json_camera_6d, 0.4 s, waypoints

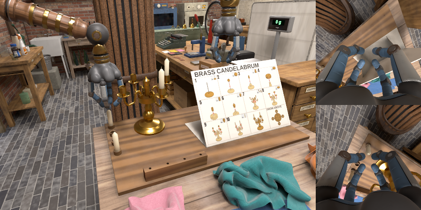R -211 -9 873, 4 90 44, 100 -8 6, 33, tips 0 -27 179, 27 0 179, 0 26 179, -27 0 179. L 307 -219 938, 4 90 44, 89 -24 39, 40, tips 0 30 179, 30 0 179, 0 -30 179, -30 0 179. Base. Camera 515, -4 -90 -44
{"right": {"position": [-0.211, -0.009, 0.873], "rotation": [-0.084, -0.434, 0.897, 0.995, -0.076, 0.056], "gripper": 0.033, "thumb": [0.000, -0.027, 0.179], "index": [0.027, 0.000, 0.179], "middle": [0.000, 0.026, 0.179], "ring": [-0.027, 0.000, 0.179]}, "left": {"position": [0.307, -0.219, 0.938], "rotation": [-0.457, -0.378, 0.805, 0.889, -0.237, 0.393], "gripper": 0.040, "thumb": [0.000, 0.030, 0.179], "index": [0.030, 0.000, 0.179], "middle": [0.000, -0.030, 0.179], "ring": [-0.030, 0.000, 0.179]}, "base": [0.000, 0.000, 0.000]}

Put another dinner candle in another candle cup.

{"right": {"position": [-0.217, 0.056, 0.915], "rotation": [-0.084, -0.437, 0.896, 0.996, -0.075, 0.056], "gripper": 0.034, "thumb": [0.000, -0.027, 0.179], "index": [0.027, 0.000, 0.179], "middle": [0.000, 0.027, 0.178], "ring": [-0.027, 0.000, 0.178]}, "left": {"position": [0.307, -0.219, 0.938], "rotation": [-0.457, -0.378, 0.805, 0.889, -0.236, 0.393], "gripper": 0.040, "thumb": [0.000, 0.030, 0.179], "index": [0.030, 0.000, 0.179], "middle": [0.000, -0.030, 0.179], "ring": [-0.030, 0.000, 0.179]}, "base": [0.000, 0.000, 0.000]}
